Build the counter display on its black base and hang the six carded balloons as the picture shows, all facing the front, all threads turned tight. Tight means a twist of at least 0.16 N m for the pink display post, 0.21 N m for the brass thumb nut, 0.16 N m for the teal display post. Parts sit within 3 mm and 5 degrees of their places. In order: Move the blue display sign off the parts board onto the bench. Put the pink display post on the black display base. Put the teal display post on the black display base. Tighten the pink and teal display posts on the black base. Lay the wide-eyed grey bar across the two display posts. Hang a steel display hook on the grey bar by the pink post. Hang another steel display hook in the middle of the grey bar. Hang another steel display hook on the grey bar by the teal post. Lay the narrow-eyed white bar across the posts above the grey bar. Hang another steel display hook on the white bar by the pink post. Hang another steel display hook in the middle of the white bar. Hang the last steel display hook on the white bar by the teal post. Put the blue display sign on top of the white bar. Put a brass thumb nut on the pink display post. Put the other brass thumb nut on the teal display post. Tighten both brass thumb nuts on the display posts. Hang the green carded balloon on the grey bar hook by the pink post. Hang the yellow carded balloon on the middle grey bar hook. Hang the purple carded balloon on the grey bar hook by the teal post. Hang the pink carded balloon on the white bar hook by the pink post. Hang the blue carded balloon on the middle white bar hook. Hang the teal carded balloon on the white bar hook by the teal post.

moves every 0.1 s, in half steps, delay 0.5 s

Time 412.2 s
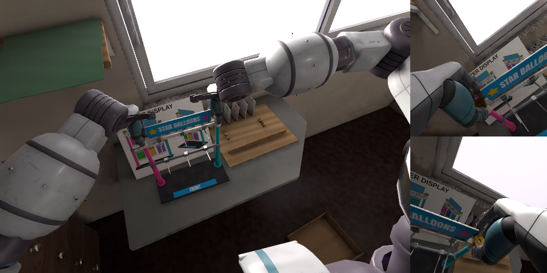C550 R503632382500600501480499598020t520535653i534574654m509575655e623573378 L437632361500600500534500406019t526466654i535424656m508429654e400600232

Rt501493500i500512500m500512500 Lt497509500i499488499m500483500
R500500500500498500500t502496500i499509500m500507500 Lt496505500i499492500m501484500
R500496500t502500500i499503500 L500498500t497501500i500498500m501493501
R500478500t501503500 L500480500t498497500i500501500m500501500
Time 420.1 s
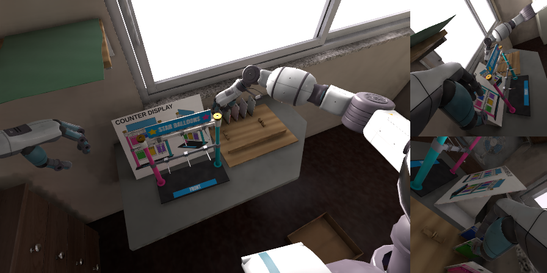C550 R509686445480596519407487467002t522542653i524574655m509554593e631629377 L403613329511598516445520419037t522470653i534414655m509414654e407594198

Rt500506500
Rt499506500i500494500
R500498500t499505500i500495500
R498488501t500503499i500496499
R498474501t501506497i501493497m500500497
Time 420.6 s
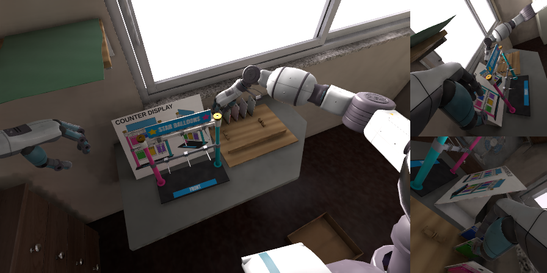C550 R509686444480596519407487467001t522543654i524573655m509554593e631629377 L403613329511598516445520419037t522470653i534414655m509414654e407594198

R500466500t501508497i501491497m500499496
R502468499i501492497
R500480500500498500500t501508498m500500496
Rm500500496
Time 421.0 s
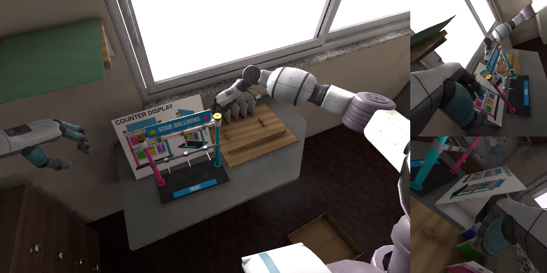C550 R509686444480596519407487467000t521548654i524568656m509554593e631629377 L403613329511598516445520419037t522470653i534414655m509414654e407594198

Rm500500496
R500500500m500500496
R502498496500502500500
R509490482501508502500m500500496e536488500
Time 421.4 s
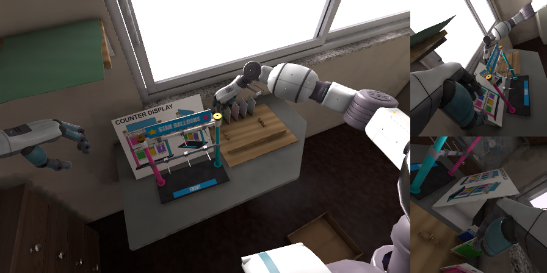C550 R509680444480596519407487467000t521549653i525566655m509553589e632626378 L403613329511598516445520419037t522470653i534414655m509414654e407594198

R519484461501514502500
R533474434499524503500m500501497
R539472411498530504500
R537468398501532504500e611450483
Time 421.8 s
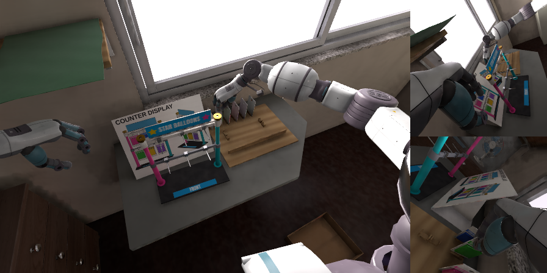C550 R509680445479596519407487466000t521549653i525567655m509554584e632626378 L403613329511598516445520419037t522470653i534414655m509414654e407594198

R531472392501530504500m500501499e594444482
R523478391498530504500
R517486390497530502500
R512490388497528502500
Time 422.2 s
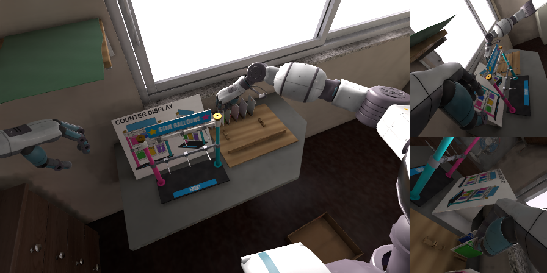C550 R513676435481596521403486479000t521549653i525567655m509554580e650621376 L403613330511598516445520419037t522470653i534414655m509414654e407594198

R507488389499528503500
R502490388499528503500
R496494387499528503500
R490496389501528502500e475540502
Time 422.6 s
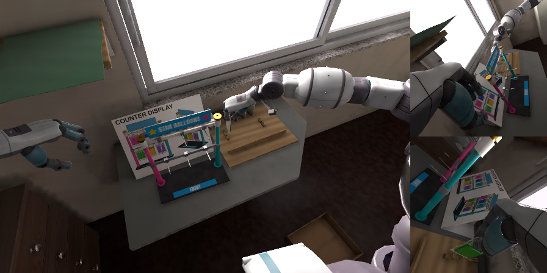C550 R520671413484595526401483500000t521549653i525567655m509555579e666613372 L403613329511598516445520419037t522470653i534414655m509414654e407594198

R485498389501528502500e455538509
R478498389501528502500e435542515
R474502390500528500500e413548518
R466504393502530499500e385548520
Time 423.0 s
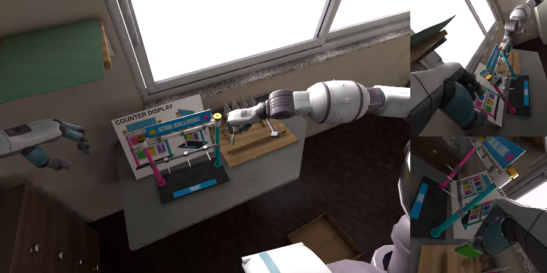C550 R521669390487595528404481520000t521549653i525567655m509555579e669620370 L403613329511598516445520419037t522470653i534414655m509414654e407594198

R458506395502530499500e363546518
R449508397502532499500e341548511
R440508400502534499500e321548500
R428510408503536498500e305546487
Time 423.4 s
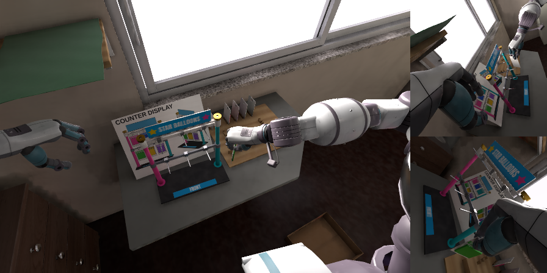C550 R519668367491595531410479539000t521549653i525567655m509555579e658629372 L403613329511598516445520419037t522470653i534414655m509414654e407594198

R424512419503536498500e308542473
R429510442503530498500e342528469
R438506465503524498500e377484482
R444506478503520498500e391414503
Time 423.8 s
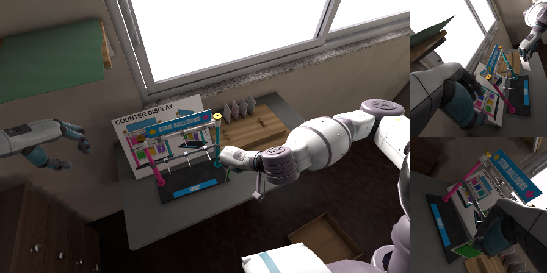C550 R511669346496595532421477557000t521549653i525567655m509555579e628639374 L403613329511598516444520419037t522470653i534414655m509414654e407594198

R443502483503520501500e389366507
R421504490503528501500e373360491
R399506501502534499500e365384468
R387504516502534499500e380424455
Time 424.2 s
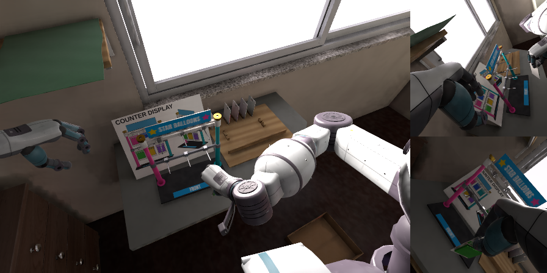C550 R497671332503594533436476573000t521549653i525567655m509555579e596644369 L403613329511598516445520419037t522470653i534414655m509414654e407594198

R391502532501532502500e404462451
R399500547501530502500e423486453
R408502553501526502500e437508456
R426502548501520502500
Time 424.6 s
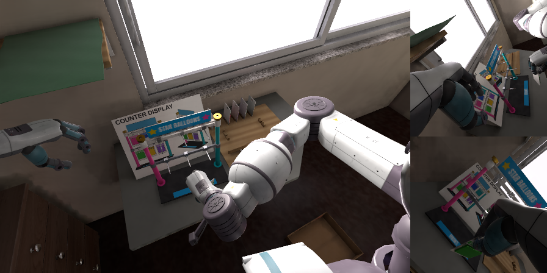C550 R483672330509593535450474583000t521549653i525567655m509555579e571618367 L404613330511598516444520419037t522470653i534414655m509414654e407594198

R447502536502514503500
R470500523502508503500
R486500512501502502500t502508498e496514493
Re502514499
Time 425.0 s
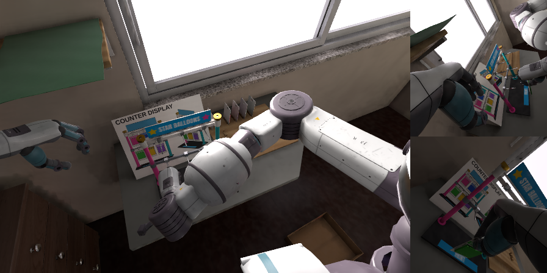C550 R462672336518593532471473592000t521549653i525567655m509555579e553613357 L403613329511598516444520419037t522470653i534414655m509414654e407594198

hold
hold
hold
R496500505501502502500
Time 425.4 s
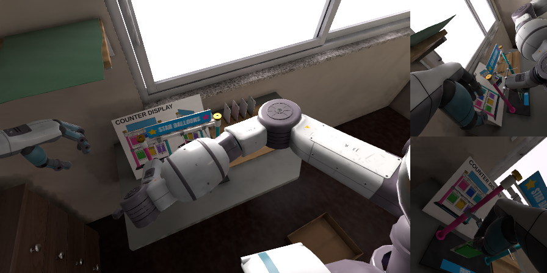C550 R451672343520593531480473594000t521549653i525567655m509555579e548615353 L403613329511598516445520419037t522470653i534414655m509414654e407594198

R492498513
R491500518
R492502520e506516501
R493504519e507526500
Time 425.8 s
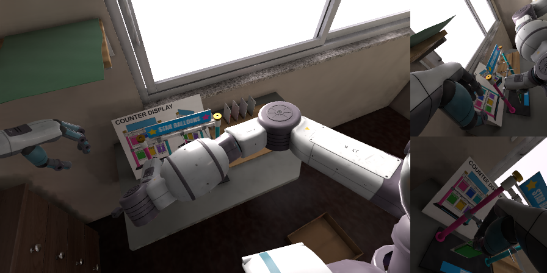C550 R452673343520593531480472594000t521550653i525567655m509555579e549616353 L403613329511598516445520419037t522470653i534414655m509414654e407594198

R495504518e504524499
R497506514
R499508506t502506498i501494498
R499504503t500502499i500498499
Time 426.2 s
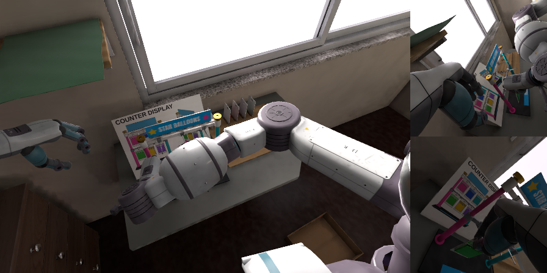C550 R450672346519593532481472594000t521550653i525567655m509555579e549617353 L403613329511598516445520419037t522470653i534414655m509414654e407594198

Rt500499500i500501500
hold
Rt500499500i500501500
Rt500499500
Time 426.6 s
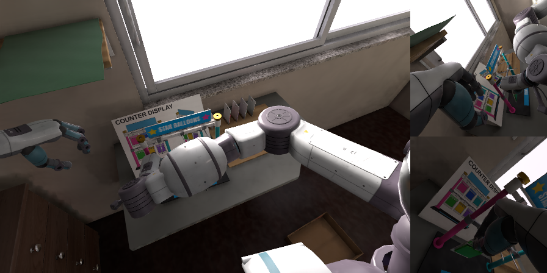C550 R449674349519593531481472594000t521550653i525567655m509555579e549621353 L403613329511598516445520419037t522470653i534414655m509414654e407594198

R500500500500502500500t500497500i499503500
Rt500493500i499506500m500499503
Rt500494500m500500505
Ri500503500m500497507
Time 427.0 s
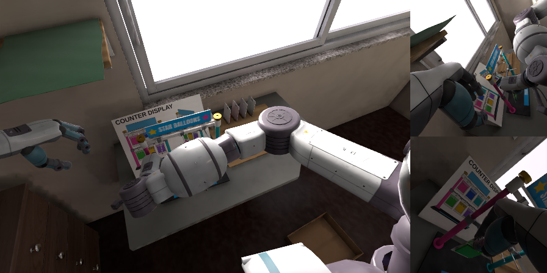C550 R449674349519593532481472594000t521548653i525569655m509555579e549621353 L403613329511598516445520419037t522470653i534414655m509414654e407594198

Ri500501500m500499508
Rm500501505
R500498500m500501505
R499492498
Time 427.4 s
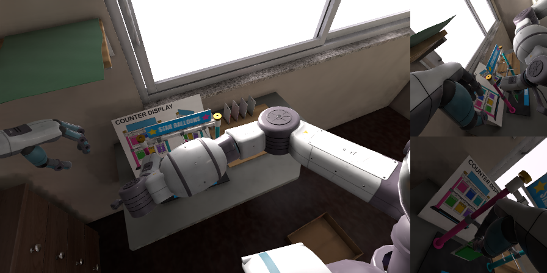C550 R449674349519593531482472594000t521544653i524573655m509555580e549621353 L403613329511598516445520419037t522470653i534414655m509414654e407594198

R501482497m500500503
R501474497m500500502
R502468496e501474504
R508468483e497450507
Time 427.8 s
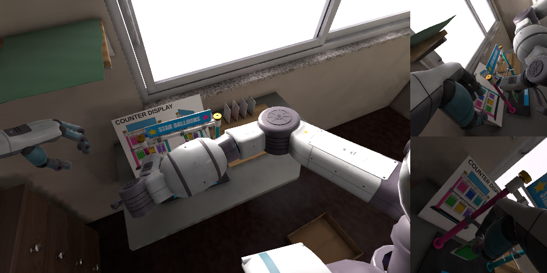C550 R449674349519593531482472594003t521542653i524574655m509554589e549621353 L403613329511598516445520419037t522470653i534414655m509414654e407594198

R521474467500498500500e500434510
R553492457500494500500e521442524
R585508457497488499500e545456537
R606520460497486499500e563472547
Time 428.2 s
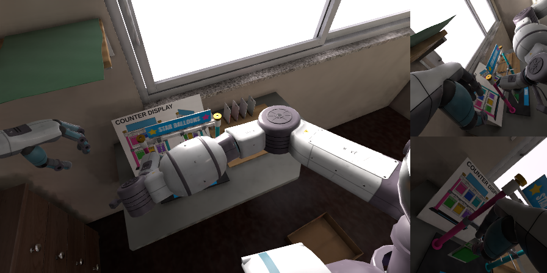C550 R449670349519593532482472594003t521542653i524574655m509554592e549618353 L403613329511598516445520419037t522470653i534414655m509414654e407594198

R611522464497486499500e562482542
R611524468496484498500e571494544
R611524471495482496500e574502542
R614522476498482497500e585518544
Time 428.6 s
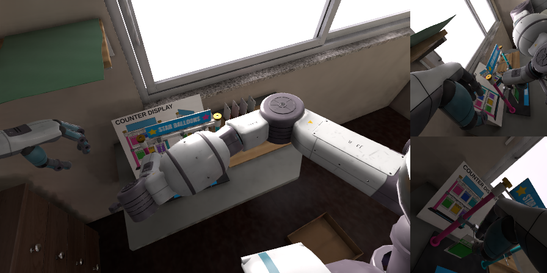C550 R456667342518593533479471593003t521541653i524575655m509554593e553607358 L403613329511598516445520419037t522470653i534414655m509414654e407594198

R617522481498480497500e593532541
R618520488496476498500e610538542
R617518498496474498500e617506541
R615514514498470497500e631470540
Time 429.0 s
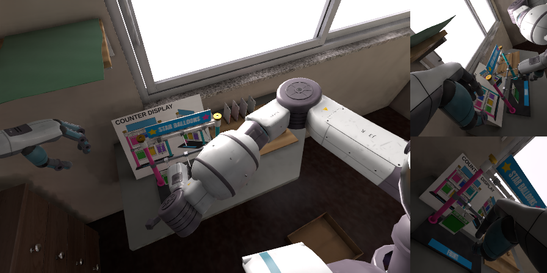C550 R479671335513593533468472590003t521541653i524574655m509554593e568604367 L403613329511598516445520419037t522470653i534414655m509414654e407594198

R613508528497466495500e652448535
R604504543495464496500e677442526
R594500557495464496500e696436515
R579496574496464498500e702432496
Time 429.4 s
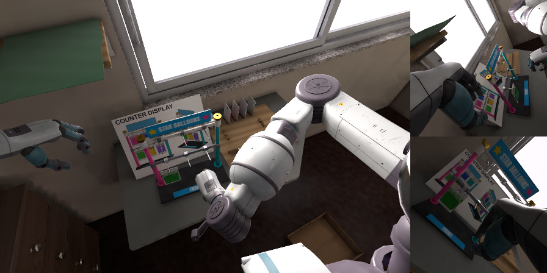C550 R502675331509594534453474584003t521541653i524574655m509554593e589609375 L403613329511598516445520419037t522470653i534414655m509414654e407594198

R568492587496462498500e706428477
R554488598496462498500e695434460
R546488607496462498500e682458447
R536488614496464498500e648462444 Le499502503
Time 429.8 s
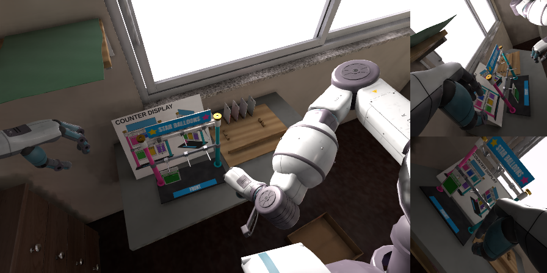C550 R523677338503594534434476571003t521541653i524574655m509554593e622597381 L403613329511598517445520419037t522470653i534414655m509414654e407594197

R529488618496466501500e608454449
R523488620496468501500e573444458
R517486621497468499500e536434468
R514492621499468498500e501426480
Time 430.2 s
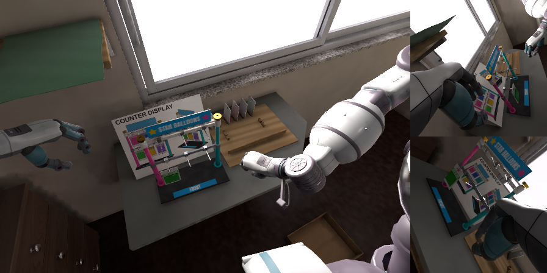C550 R535676353497594533419479554003t521541653i524574655m509554593e652587377 L403613329511598516445520419037t522470653i534414655m509414654e407594198

R512492622499470498500e466410489
R511492623499472498500e435400496
R510494619499474498500e408400499
R508498598499480498500e413430503
